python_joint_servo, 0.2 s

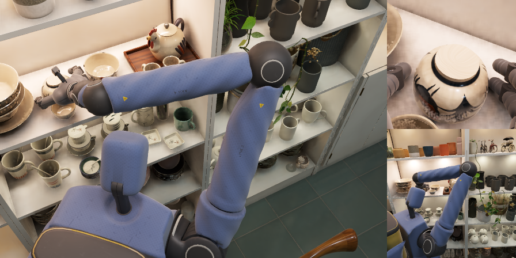R joints 146 9 -73 125 -56 2 -103, 352 346 26, 42 71 -57, 89 -45 11, 117, tips 0 -71 177, 15 69 178, -15 69 178. Torso joints 475. Camera -420 -329 1031, 59 17 -79, 30 -95 2
arm.servo_j([2.555, 0.161, -1.275, 2.187, -0.981, 0.029, -1.794])
arm.gripper.move(0.117)
arm.move_thumb(0.000, -0.071, 0.177)
arm.move_index(0.015, 0.069, 0.178)
arm.move_middle(-0.015, 0.069, 0.178)
torso.move(0.475)

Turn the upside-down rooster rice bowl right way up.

arm.servo_j([2.556, 0.160, -1.276, 2.188, -0.982, 0.028, -1.794])
arm.gripper.move(0.111)
arm.move_thumb(0.000, -0.065, 0.177)
arm.move_index(0.015, 0.065, 0.178)
arm.move_middle(-0.015, 0.065, 0.178)
